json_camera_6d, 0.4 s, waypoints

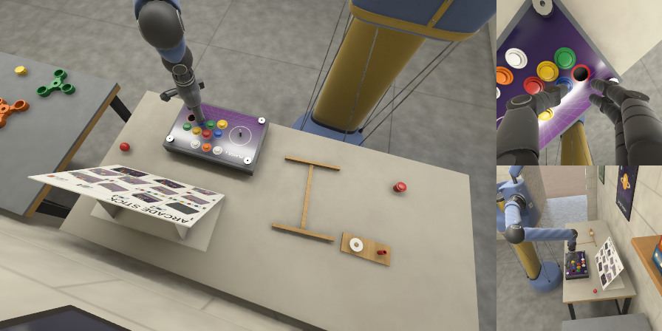R -189 -198 818, -4 27 96, -41 -88 23, 38, tips 0 -31 177, 15 29 178, -15 29 178. Base. Camera 765, -1 -40 -92
{"arm": {"position": [-0.189, -0.198, 0.818], "rotation": [-0.909, 0.389, -0.149, -0.414, -0.880, 0.233], "gripper": 0.038, "thumb": [0.000, -0.031, 0.177], "index": [0.015, 0.029, 0.178], "middle": [-0.015, 0.029, 0.178]}, "base": [0.000, 0.000, 0.000]}

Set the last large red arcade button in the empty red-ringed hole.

{"arm": {"position": [-0.146, -0.202, 0.769], "rotation": [-0.897, 0.413, -0.159, -0.440, -0.868, 0.228], "gripper": 0.041, "thumb": [0.000, -0.033, 0.177], "index": [0.015, 0.030, 0.178], "middle": [-0.015, 0.031, 0.178]}, "base": [0.000, 0.000, 0.000]}
